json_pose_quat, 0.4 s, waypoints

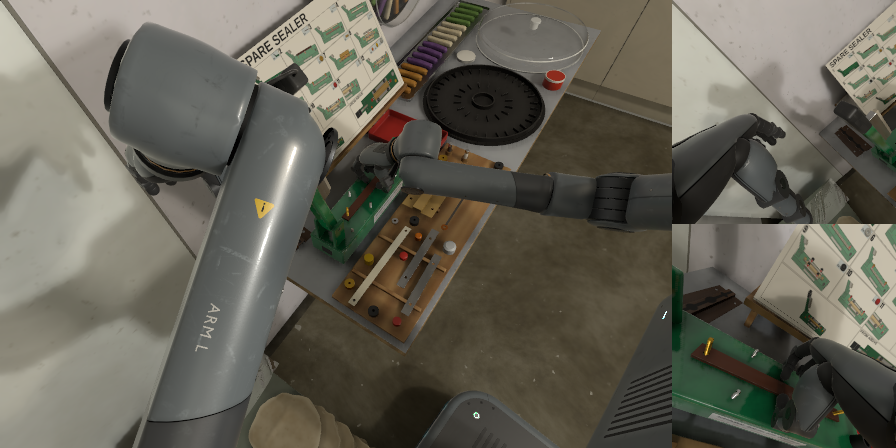R 650 -219 914, 0 0 -100, 100 -7 0, 10, tips 17 27 108, 25 63 109, 6 45 64, -13 42 57. L 583 167 1312, 0 0 -100, -100 0 0, 96, tips 17 13 122, 29 -106 123, 6 -107 125, -18 -107 121. Base. Camera 268 261 1660, 41 -37 -83, -74 -67 -7
{"right": {"position": [0.650, -0.219, 0.914], "rotation": [0.001, 0.732, 0.681, 0.000], "gripper": 0.010, "thumb": [0.017, 0.027, 0.108], "index": [0.025, 0.063, 0.109], "middle": [0.006, 0.045, 0.064], "ring": [-0.013, 0.042, 0.057]}, "left": {"position": [0.583, 0.167, 1.312], "rotation": [0.000, 0.707, -0.707, 0.000], "gripper": 0.096, "thumb": [0.017, 0.013, 0.122], "index": [0.029, -0.106, 0.123], "middle": [0.006, -0.107, 0.125], "ring": [-0.018, -0.107, 0.121]}, "base": [0.000, 0.000, 0.000]}

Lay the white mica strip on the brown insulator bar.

{"right": {"position": [0.648, -0.219, 0.918], "gripper": 0.013, "thumb": [0.017, 0.026, 0.108], "index": [0.025, 0.066, 0.109], "middle": [0.006, 0.044, 0.073], "ring": [-0.013, 0.040, 0.066]}, "left": {"position": [0.584, 0.167, 1.312]}}
